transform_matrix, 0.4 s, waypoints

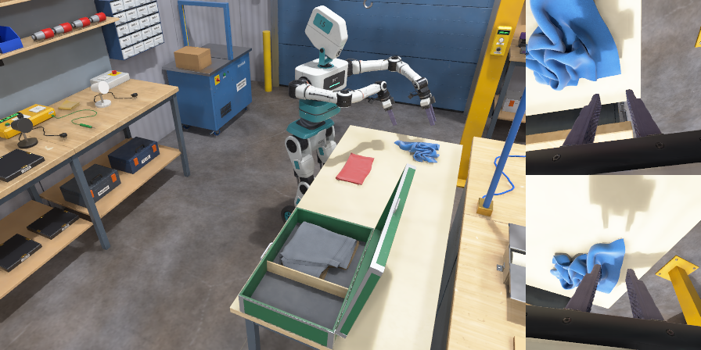R 474 204 170, 33 28 -90, -64 77 0, 44. L 649 364 170, 41 15 -90, -35 94 0, 44. Base. Camera 1583 -1857 1319, -62 54 -57, 67 74 -4
right matrix: -0.688 -0.644 0.334 0.474 -0.578 0.765 0.284 0.204 -0.438 0.002 -0.899 0.170; gripper: 0.044
left matrix: -0.846 -0.345 0.407 0.649 -0.310 0.939 0.151 0.364 -0.434 0.002 -0.901 0.170; gripper: 0.044
base: 0.000 0.000 0.000

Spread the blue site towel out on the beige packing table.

right matrix: -0.673 -0.650 0.353 0.479 -0.578 0.760 0.297 0.210 -0.462 -0.004 -0.887 0.101
left matrix: -0.846 -0.346 0.406 0.657 -0.311 0.938 0.152 0.366 -0.434 0.002 -0.901 0.101
